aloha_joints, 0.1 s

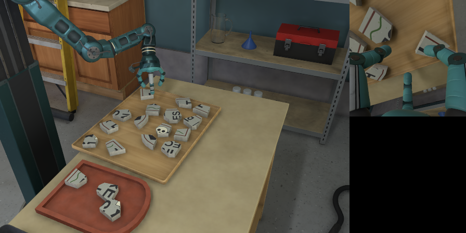R joints -58 29 70 -39 -113 -74, 365 337 91, 2 1 -100, -52 85 0, 68, tips 0 -43 152, 37 21 153, -36 21 152. Torso joints 778. Base. Camera 1062 -829 899, -36 72 -59, 90 44 -2
[-1.018, 0.514, 1.223, -0.688, -1.975, -1.296, 0.46, 0.000, -0.043, 0.152, 0.037, 0.021, 0.153, -0.036, 0.021, 0.152, 0.778, 0.000, 0.000, 0.000]

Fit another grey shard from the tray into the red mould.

[-1.111, 0.511, 1.176, -0.663, -1.967, -1.250, 0.46, 0.000, -0.042, 0.152, 0.037, 0.021, 0.153, -0.037, 0.021, 0.152, 0.778, 0.000, 0.000, 0.000]
